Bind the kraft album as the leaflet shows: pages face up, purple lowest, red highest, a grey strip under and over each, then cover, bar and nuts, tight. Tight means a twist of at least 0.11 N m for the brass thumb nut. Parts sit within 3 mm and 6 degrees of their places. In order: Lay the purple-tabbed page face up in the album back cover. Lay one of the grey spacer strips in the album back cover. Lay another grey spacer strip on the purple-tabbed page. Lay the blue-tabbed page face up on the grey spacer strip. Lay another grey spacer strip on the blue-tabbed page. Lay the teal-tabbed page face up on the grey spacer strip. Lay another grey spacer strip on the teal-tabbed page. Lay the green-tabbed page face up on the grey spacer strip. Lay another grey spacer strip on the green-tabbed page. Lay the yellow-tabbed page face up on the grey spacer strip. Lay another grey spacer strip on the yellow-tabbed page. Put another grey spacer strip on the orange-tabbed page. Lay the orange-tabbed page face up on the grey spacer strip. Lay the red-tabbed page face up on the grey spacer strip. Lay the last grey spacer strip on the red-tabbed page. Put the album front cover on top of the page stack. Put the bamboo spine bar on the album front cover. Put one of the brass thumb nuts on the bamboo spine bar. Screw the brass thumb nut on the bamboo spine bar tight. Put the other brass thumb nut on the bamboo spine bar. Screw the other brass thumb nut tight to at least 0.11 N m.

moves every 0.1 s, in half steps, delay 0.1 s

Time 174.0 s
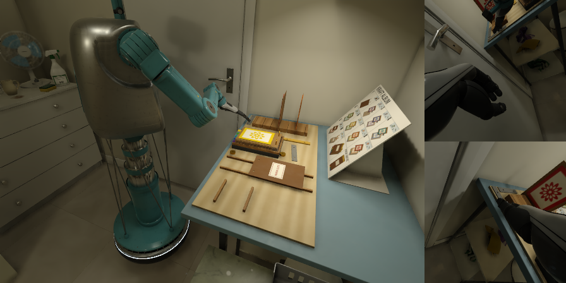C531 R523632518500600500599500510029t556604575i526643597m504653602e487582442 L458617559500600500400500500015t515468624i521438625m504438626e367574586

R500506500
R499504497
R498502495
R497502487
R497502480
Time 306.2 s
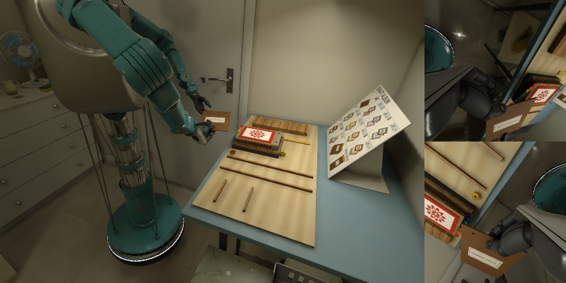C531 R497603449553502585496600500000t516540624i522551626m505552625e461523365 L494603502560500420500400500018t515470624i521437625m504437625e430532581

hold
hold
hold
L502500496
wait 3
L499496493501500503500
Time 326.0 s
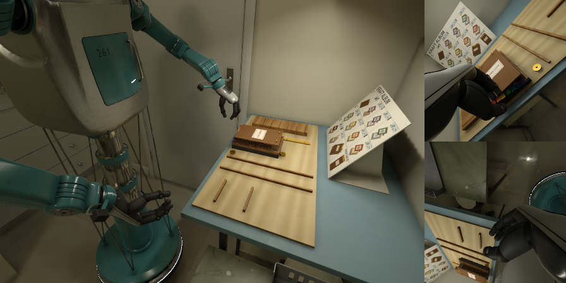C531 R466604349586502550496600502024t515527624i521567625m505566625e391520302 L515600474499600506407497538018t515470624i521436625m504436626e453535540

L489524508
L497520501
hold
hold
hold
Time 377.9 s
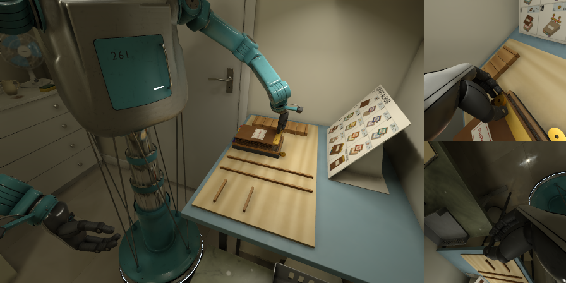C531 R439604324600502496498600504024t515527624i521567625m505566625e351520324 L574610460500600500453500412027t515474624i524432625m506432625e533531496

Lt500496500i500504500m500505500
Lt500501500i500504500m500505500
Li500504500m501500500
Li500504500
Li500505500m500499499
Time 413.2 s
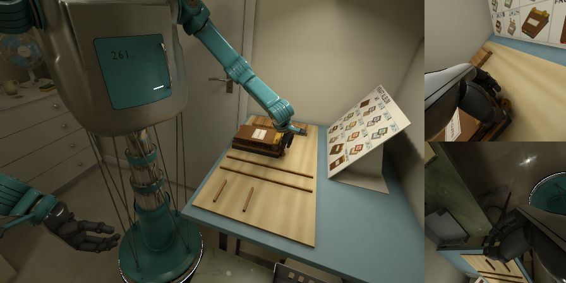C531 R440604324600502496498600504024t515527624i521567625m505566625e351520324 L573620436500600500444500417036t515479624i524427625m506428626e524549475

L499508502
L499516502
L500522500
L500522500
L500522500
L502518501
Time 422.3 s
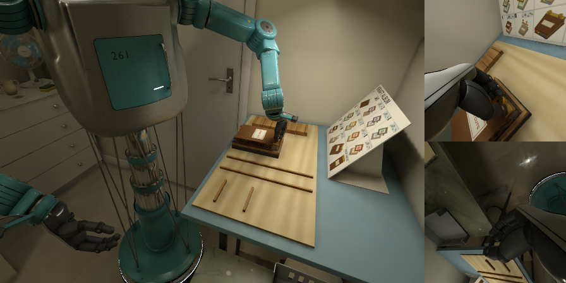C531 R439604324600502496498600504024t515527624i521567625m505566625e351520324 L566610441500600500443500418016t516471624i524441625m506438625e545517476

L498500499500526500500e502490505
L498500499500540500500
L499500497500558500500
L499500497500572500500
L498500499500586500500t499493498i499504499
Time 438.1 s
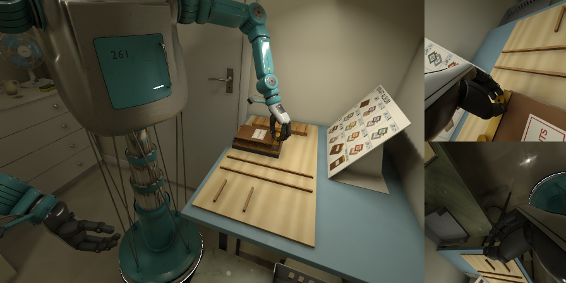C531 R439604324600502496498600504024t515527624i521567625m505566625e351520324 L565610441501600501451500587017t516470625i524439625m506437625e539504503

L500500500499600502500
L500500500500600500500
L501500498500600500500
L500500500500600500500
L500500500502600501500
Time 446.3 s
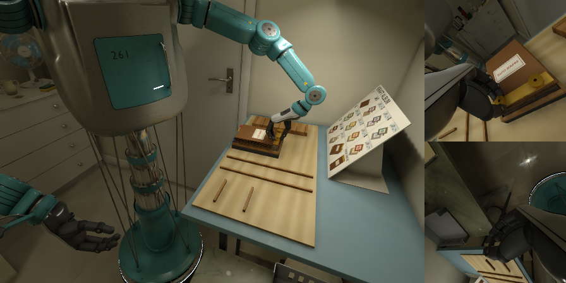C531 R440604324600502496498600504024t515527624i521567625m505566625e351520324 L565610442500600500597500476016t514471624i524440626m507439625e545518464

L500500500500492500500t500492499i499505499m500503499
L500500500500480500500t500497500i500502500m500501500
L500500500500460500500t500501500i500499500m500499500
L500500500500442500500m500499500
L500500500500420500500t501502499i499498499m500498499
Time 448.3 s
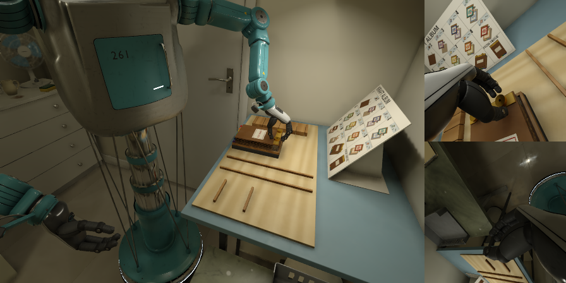C531 R439604324600502496498600504024t515527624i521567625m505566625e351520324 L566610442500600499401500514030t515476624i524430626m507431625e541508497

L498502499500450500500
L498500499500470500500
hold
L501500498
L501500498501500498500
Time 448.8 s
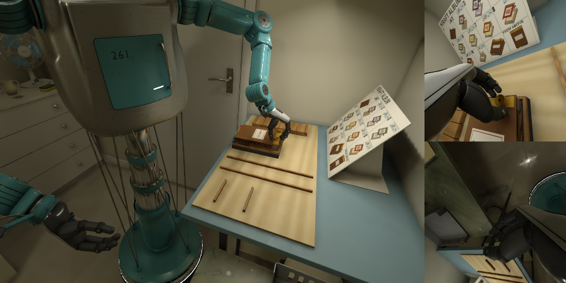C531 R439604324600502496498600504024t515527624i521567625m505566625e351520324 L566610442500600500402500481030t515476624i524430626m507431625e543511490

hold
L500500500500500500500
Lt501495500i500506500m500505500
hold
Lt500495500i500506500m500505500
Lt500501500i500506500m500505500
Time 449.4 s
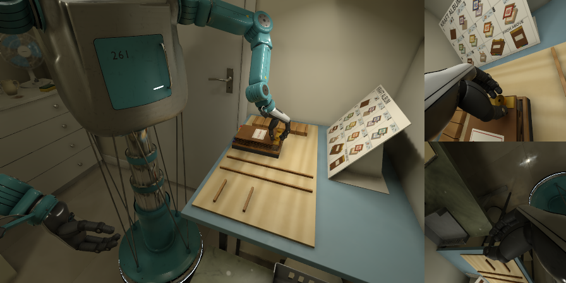C531 R439604324600502496498600504024t515527624i521567625m505566625e351520324 L566610442500600500402500481022t515473624i524436626m507435625e543512489

Lt500501500i500506500m500505500
Lt500499500i500503500m500501500
Lt501494499i500502499m500501499
Lt501489497i499503498m500502498
Lt501488497i499505498m499504498
hold
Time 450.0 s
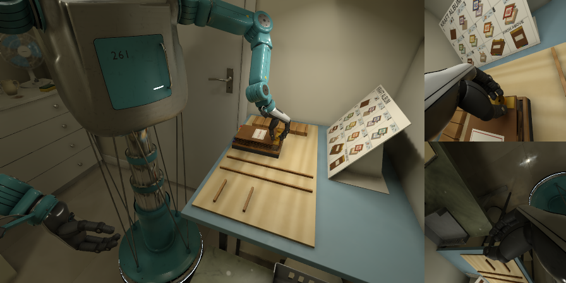C531 R439604324600502496498600504024t515527624i521567625m505566625e351520324 L566610442500600500402500481017t515471624i524439626m507438625e543512489

L502500501500504500500i499506498m500505498
L500500500500510500500
L500500500500520500500
L500500500500536500500
L500500500500552500500
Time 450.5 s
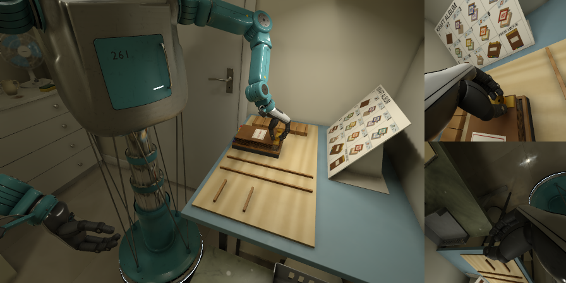C531 R440604324600502496498600504024t515527624i521567625m505566625e351520324 L566610441500600500400500492017t515471624i524440625m507438625e543511491

L500500500500568500500
L500500500500582500500
L500500500500592500500
L500500500500598500500e488478532
L500500500499600502500
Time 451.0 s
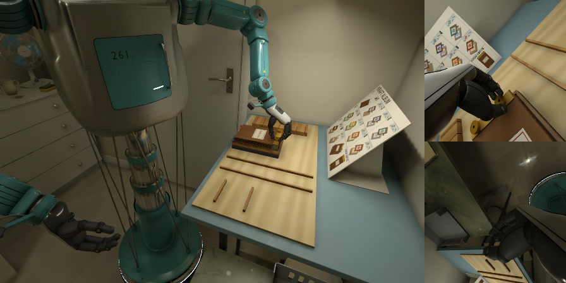C531 R439604324600502496498600504024t515527624i521567625m505566625e351520324 L566610441500600501418500557017t516471624i524440625m507438625e540507501

L500500500499600502500
L500500500499600502500
L500500500500600500500
L500500500500600500500e510524471
L500500500500598500500
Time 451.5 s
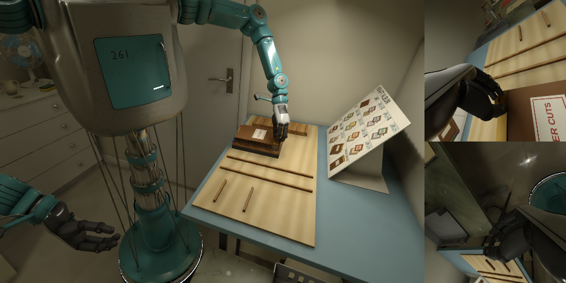C531 R439604324600502496498600504024t515527624i521567625m505566625e351520324 L565610441501600500495500600017t516471624i524440625m507438625e540506501

L500500500501598503500
L500500500501600503500
L500500500500600500500
L500500500500598500500
L500500500502598501500
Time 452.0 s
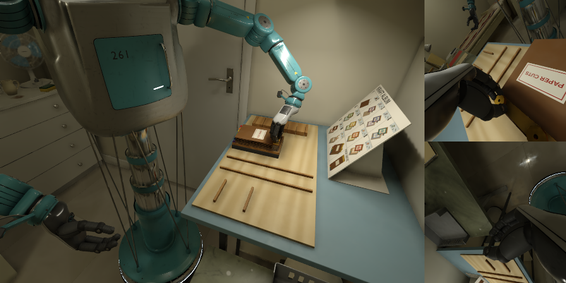C531 R440604324600502496498600504024t515527624i521567625m505566625e351520324 L565610442500600499575500567017t516471624i524439625m507438625e544513487

L500500500502596501500t499490498
L500500500500590500500
L500500500500576500500
L500500500501562498500
L500500500503546499500
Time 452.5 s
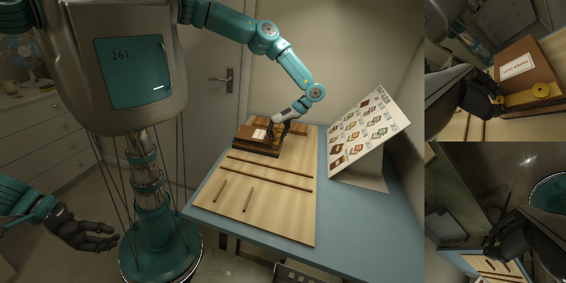C531 R439604324600502496498600504024t515527624i521567625m505566625e351520324 L565610442500600499600500495017t515471624i524440625m507438625e545519468

L500500500502528501500
L500500500500514500500
L500500500500506500500
hold
hold
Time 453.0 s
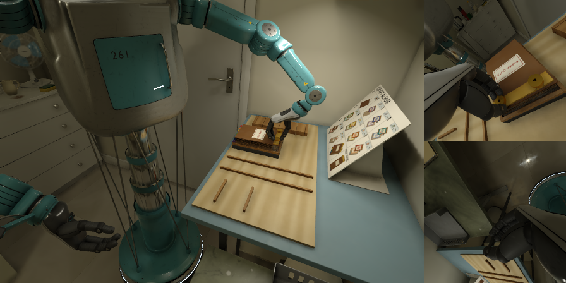C531 R439604324600502496498600504024t515527624i521567625m505566625e351520324 L566610442500600500597500476017t515471624i524440625m507438625e545519464

L500500500500492500500t501492498i499504499m499504499
L500500500500480500500t500497500i500501500m500501500
L500500500500460500500t500501500i500499500m500499500
L500500500500442500500t500501500i500499500
L499500497498420499500t501502500i500498500m500499500
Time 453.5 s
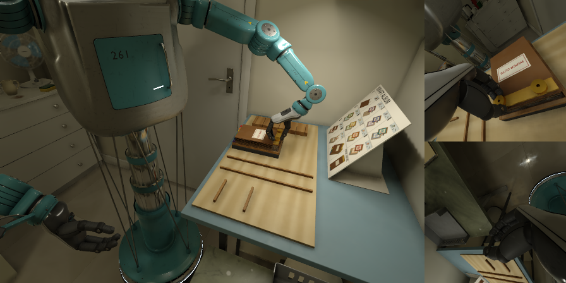C531 R439604324600502496498600504024t515527624i521567625m505566625e351520324 L565610442500600501600500496019t514472625i524439626m507436625e545519466

L500500500498402499500t501502500i500497500m500498500e502480575
L500500500500388500500t500505500i500493500m500495500
L500500500500382500500t500504500
L500500500498380499500t500501500
L500498500498378499500
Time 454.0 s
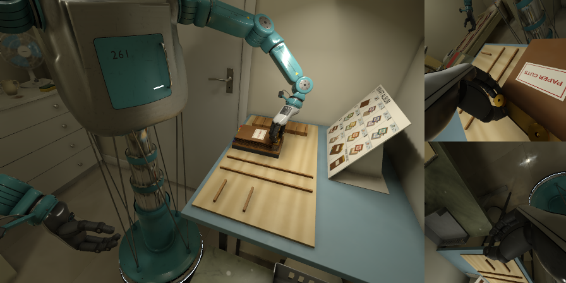C531 R440604324600502496498600504024t515527624i521567625m505566625e351520324 L565610441500600501563499578030t514477625i524431626m507432625e544514485

L500498500498378499500
L500498500498378499500
L501498498498380499500
L500496496496380498500e500478509
L501498498498378499500
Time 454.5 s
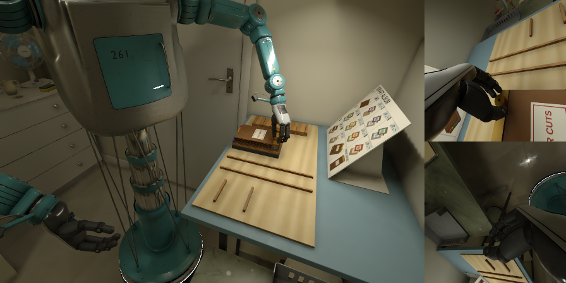C531 R439604324600502496498600504024t515527624i521567625m505566625e351520324 L566610441500600500460500592030t515476625i524430626m507431625e539505502

L497502505502380501500
L496502503500386500500
L497500501501392498500
L498500499501410498500
L498500499502428501500
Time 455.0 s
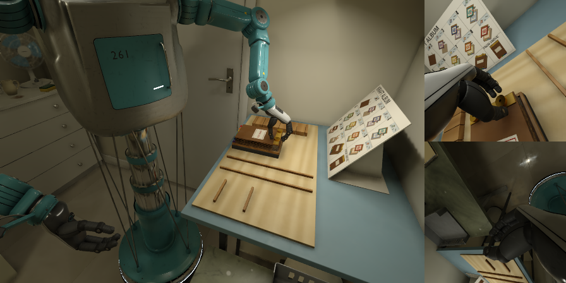C531 R439604324600502496498600504024t515527624i521567625m505566625e351520324 L566610442500600500401500514030t514476625i524430626m507431625e541508497

L498502499502452501500
L499502497501470498500
L501500498501486498500
hold
L500500500
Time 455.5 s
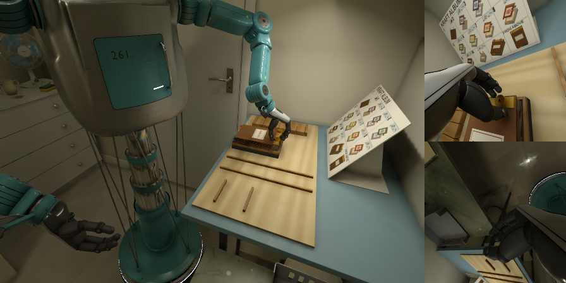C531 R439604324600502496498600504024t515527624i521567625m505566625e351520324 L566610442500600500402500481030t514476625i524430626m507431625e543512490

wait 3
Lt501495500i500504500m500503500
Lt501493500i500506500m500505500
Lt500493500i500506500m500505500
Lt500499500i500507500m500505500
Li500507500m500505500
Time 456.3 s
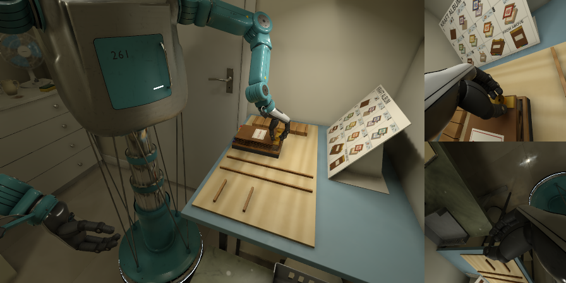C531 R439604324600502496498600504024t515527624i521567625m505566625e351520324 L566610442500600500402500481020t515471625i524436626m507436625e543512490

Lt500500499i499502499m500506500
Lt501493498i499503498m500501499
Lt501488497i499504498m499501498
L500500500t501486497i499505499m499502498
L500500500500506500500t501488497
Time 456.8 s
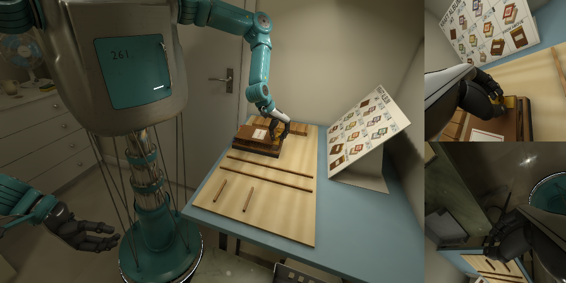C531 R439604324600502496498600504024t515527624i521567625m505566625e351520324 L566610442500600500402500481017t515471624i524438626m506438625e543512490

L502500501500514500500i499506498m500504498
L502500501500530500500i499507498
L502500501500544500500e497480523
L500500500500560500500t500488497
L500500500500576500500
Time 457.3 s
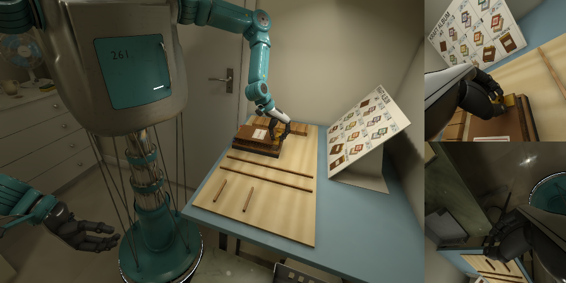C531 R439604324600502496498600504024t515527624i521567625m505566625e351520324 L566610442500600500400500506016t516470624i524439626m506439625e543510493

L500498500500588500500
L502498501500596500500m500504499
L501500498499600502500
L501500498499602502500
L501498498500602500500
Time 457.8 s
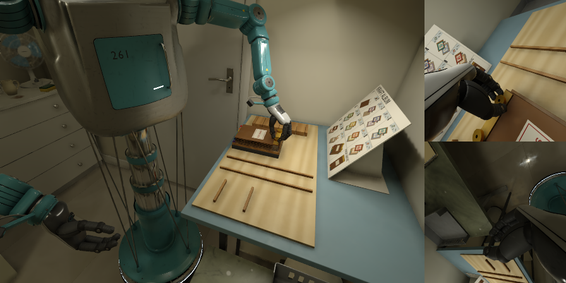C531 R439604324600502496498600504024t515527624i521567625m505566625e351520324 L566610441500600500436500577016t515470625i524439626m506438625e539505502

L500500500500600500500
L500500500500600500500e505522482
L500500500500602500500
L500500500500602500500
L500500500499600502500
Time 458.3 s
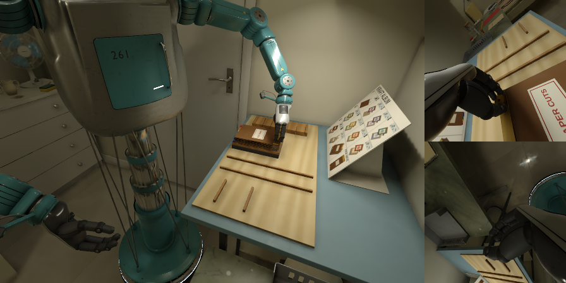C531 R439604324600502496498600504024t515527624i521567625m505566625e351520324 L566610442501600500521500598016t515470625i524439626m506438625e540508499

L500500500502600501500
L500500500502600501500
L500500500502598501500
L500500500502598501500
L500500500501592498500e508514419
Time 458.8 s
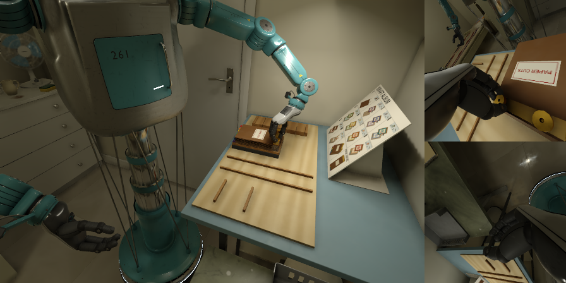C531 R440604324600502496498600504024t515527624i521567625m505566625e351520324 L566610442500600500589500545016t515470624i524439626m506438625e544516480

L500500500501584498500
L500500500502568501500
L500500500502554501500
L500500500500536500500
L499500502500522500500
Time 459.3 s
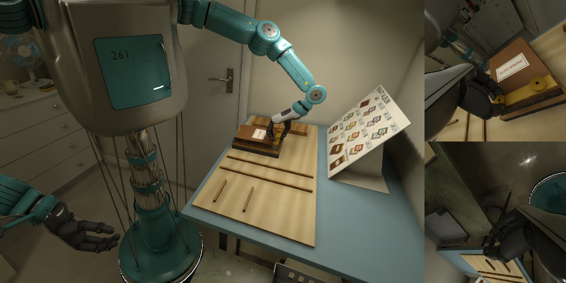C531 R440604323600502496498600504024t515527624i521567625m505566625e351520324 L566610442500600500598500481016t515470624i524439626m506438625e545519464

L499500502500510500500
L500500500501504498500
hold
hold
L500500500500490500500t500491498i499505499m500503499
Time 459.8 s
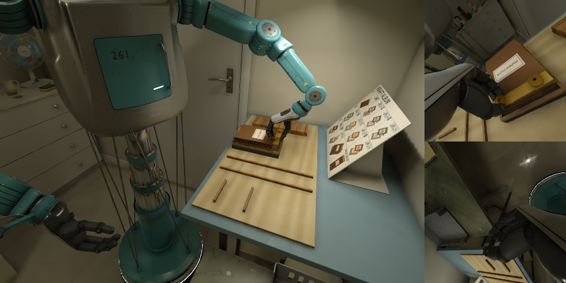C531 R439604324600502496498600504024t515527624i521567625m505566625e351520324 L566610442500600500597500476016t515470624i524439626m506438625e545518463

L500500500500480500500t500497499i500502499m500501499
L499500502500462500500t500501500i500499500m500499500
L500500500500442500500m500499500
L500500500500420500500t501501500i500498500m500498500
L500500500498402499500t501502500i500497500m500498500
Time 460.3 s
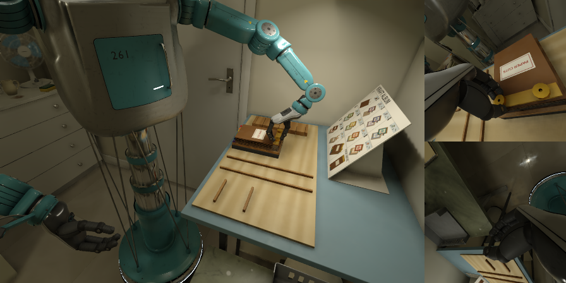C531 R440604324600502496498600504024t515527624i521567625m505566625e351520324 L566610442500600501599499517020t514472625i525437626m506436625e545518471

L499500502498388499500t501505500i500493500m500495500
L500500500497382501500i499494500m500495500
L500500500497380501500t501502500e486464594
L501498498498378499500
L501498498498378499500
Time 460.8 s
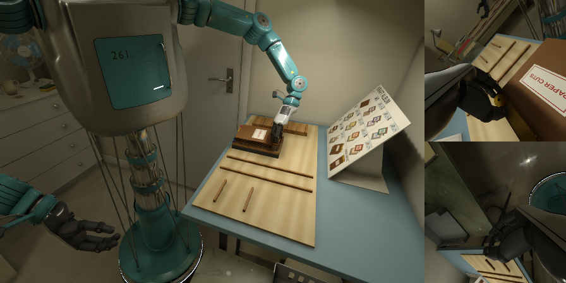C531 R440604324600502496498600504024t515527624i521567625m505566625e351520324 L566610441500600501535499594031t515476625i524430626m506431625e542510495

L498498499498378499500i500501500
L498498499498378499500
L499496497498378499500
L501498498498378499500
L499500502500380500500
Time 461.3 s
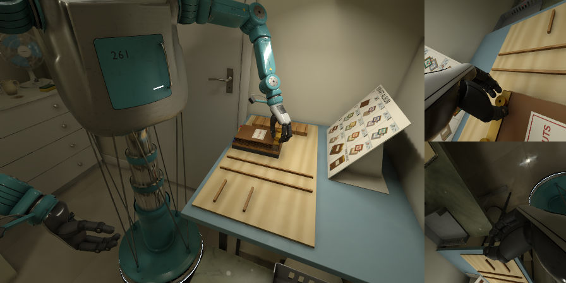C531 R439604324600502496498600504024t515527624i521567625m505566625e351520324 L566610441500600500441500581030t515476625i524431626m506430625e540504502

L498502504500384500500
L497500501500392500500
L498500499503410499500
L498500499503428499500
L498502499501452498500
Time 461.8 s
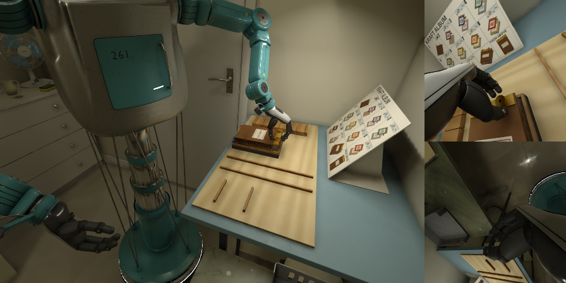C531 R440604324600502496498600504024t515527624i521567625m505566625e351520324 L566610442500600500400500495030t515476625i524431626m506430625e543510492

L499502497500470500500e507506474
L499500497500486500500
hold
L500500500
hold
hold
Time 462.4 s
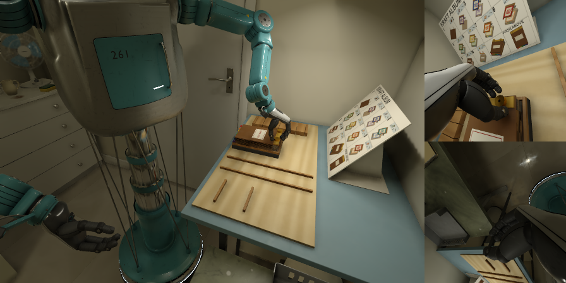C531 R440604324600502496498600504024t515527624i521567625m505566625e351520324 L566610442500600500402500481030t515476625i524431626m506430625e544511488

Lt500494500i500507500m500505500
hold
Lt500494500i500507500m500505500
Lt500500499i500507500m500505500
Li500507499m500505500
Li500502499m500505500
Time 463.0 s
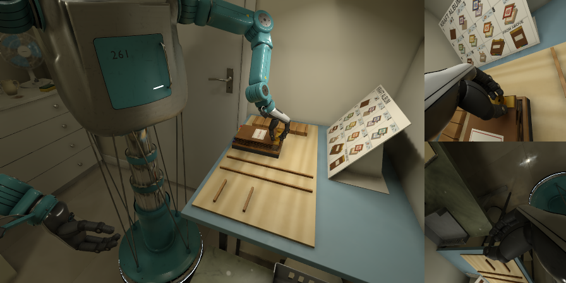C531 R440604324600502496498600504024t515527624i521567625m505566625e351520324 L566610442500600500402500481019t515473624i524440626m506438626e544511489

Li499502499m500501500
Lt500494499i499505499m500501499
Lt500490498i499507498m500503498
hold
L500500500500504500500
L499500502500510500500
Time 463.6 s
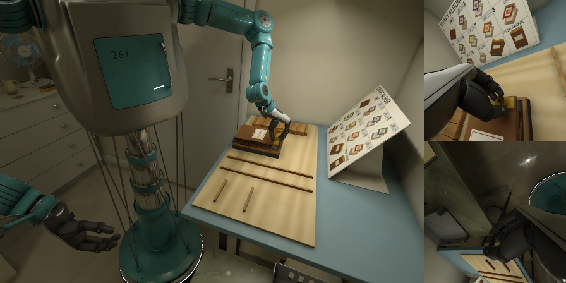C531 R440604324600502496498600504024t515527624i521567625m505566625e351520324 L566610441500600500402500482017t515473624i525441626m506439625e544511489

L499500502502520501500
L499500502502536501500
L500500500500552500500t501490498i498507498
L500500500500568500500t501489497m500504498
L499500502500582500500
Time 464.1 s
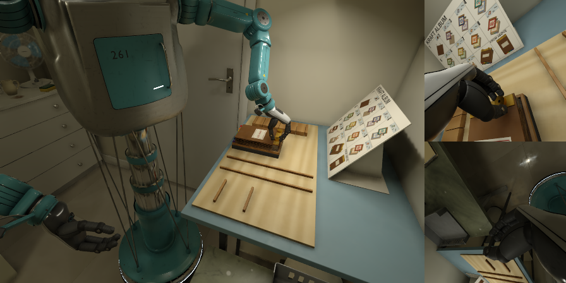C531 R439604324600502496498600504024t515527624i521567625m505566625e351520324 L566610441500600501402500519017t515472624i524441626m506439625e542508495

L499500502499594502500
L499500502499600502500
L499500502500600500500
L501500503498600499500
L501500503500602500500
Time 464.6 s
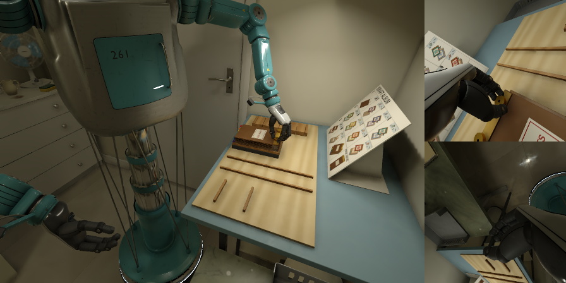C531 R439604324600502496498600504024t515527624i521567625m505566625e351520324 L565610441500600500451500587017t516472624i524441626m507440625e539505503

L501500503500602500500
L501500503500600500500
L501500503500600500500
L503500504502600501500
L503500504502600501500
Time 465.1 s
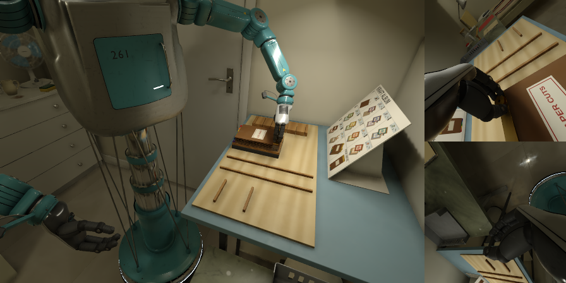C531 R439604324600502496498600504024t515527624i521567625m505566625e351520324 L565610441500600500537500593017t516472624i524441626m507439625e542510495

L504500502500602500500
L502500501500602500500
L501500503503600499500t497491498i499510497m500503499
L501500503503596499500t497491498
L500500504503588499500
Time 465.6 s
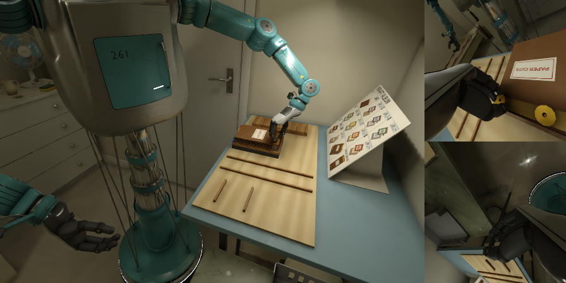C531 R439604323600502496498600504024t515527624i521567625m505566625e351520324 L565610441500600499596500529016t518471624i525439627m506441624e545518473

L500502504503576499500t496491498i497511497
L502502505503564499500t495491498m500501500
L501502507502548501500
L503502508500530500500i498511497m501498501
L503504508501516498500
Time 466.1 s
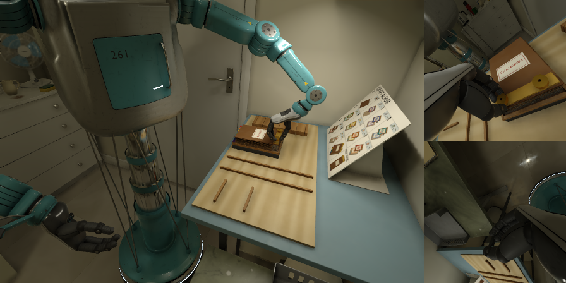C531 R439604323600502496498600504024t515527624i521567625m505566625e351520324 L565610441499600500598501479014t515470624i525438627m506444624e544519463

hold
L503502504t501492498i498511496m500501499
hold
Lt504492498i497511496m500503499
Lt503494499i498508498m500502500
L502502501500490500500t501498499i500503499m500501500
L502502501500478500500t499500500i501500500m500499500
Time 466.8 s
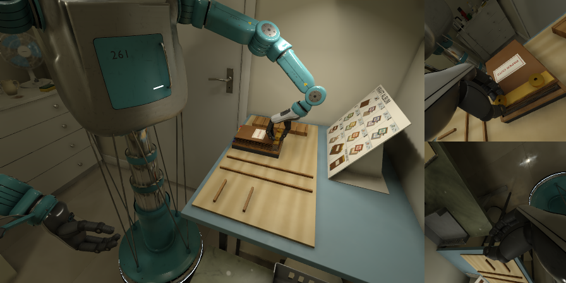C531 R439604324600502496498600504024t515527624i521567625m505566625e351520324 L565610442500600500597500476016t513471624i525439627m506440625e544519463

L501500503498456499500t500501500i500499500m500498500
L501500503498438499500t500502500i499498500m500498500
L502500501500430500500t500502500i499497500m500498500
L501500498500432500500t501506500i500494499m500495499
L501500498498446499500t502505500i500492499m500493499
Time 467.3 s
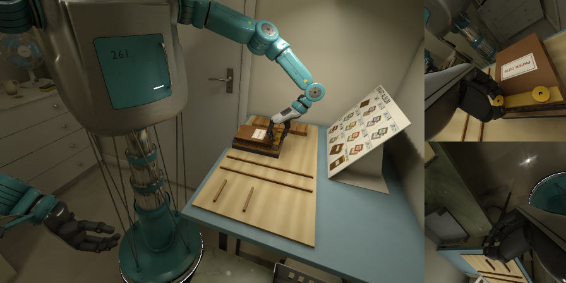C531 R440604324600502496498600504024t515527624i521567625m505566625e351520324 L565610442500600501599500514022t512473624i525437627m506436625e544519470

L499500497498464499500t502502500i499495499
Lt502499500m500498500
L500500500500494500500m500500501
L500500500
hold
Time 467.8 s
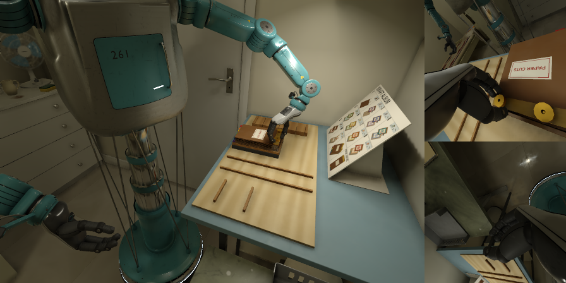C531 R439604324600502496498600504024t515527624i521567625m505566625e351520324 L566610442500600500591500540031t514477624i524430626m506430625e544518477

Li500501500
hold
Lt501498501i500503500m500503500
Lt501496500i500506500m500505500
Lt500495500i500506500m500505500
Lt500495500i500506500m500505500
Lt500496500i500506500m500505500
